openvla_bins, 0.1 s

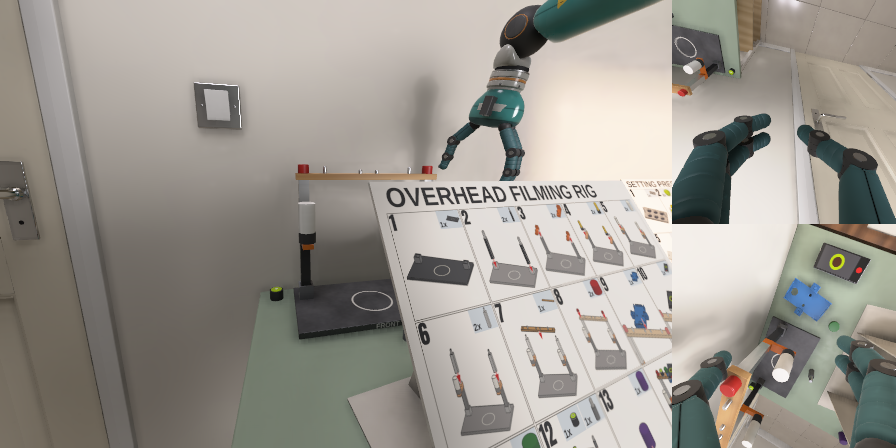R 284 -110 508, -15 90 40, 58 41 -70, 115, tips 0 -67 145, 12 65 147, -12 65 147. L -336 -303 184, -15 82 56, -93 7 -35, 28, tips 0 23 145, 12 -22 147, -12 -22 147. Base. Head -46 11. Camera 268, 0 -98 -18

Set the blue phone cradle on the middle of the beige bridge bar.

135 149 133 129 110 122 235 128 128 128 128 128 128 128 128 128 128 128 128 128 128 128 56 128 128 128 128 128 128 128 128 128 128 128 128 128 128
